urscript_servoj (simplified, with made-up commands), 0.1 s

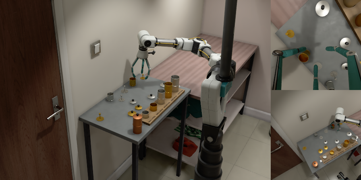R joints 88 51 -77 95 84 -96 -67, 649 -320 106, 7 0 -100, -33 94 -2, 76, tips 0 -44 199, 39 23 200, -39 22 200. Torso joints 323. Base. Camera -365 1523 1223, 43 -75 -51, -87 -50 0
servoj([1.5346, 0.8934, -1.3462, 1.6524, 1.4736, -1.6775, -1.1704])
rq_move(144)
set_thumb([0.000, -0.044, 0.199])
set_index([0.039, 0.023, 0.200])
set_middle([-0.039, 0.022, 0.200])
set_torso([0.323])
set_base([0.000, 0.000, 0.0000])

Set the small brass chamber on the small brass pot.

servoj([1.5320, 0.7882, -1.3815, 1.4401, 1.4157, -1.6049, -1.2777])
rq_move(143)
set_middle([-0.039, 0.022, 0.199])
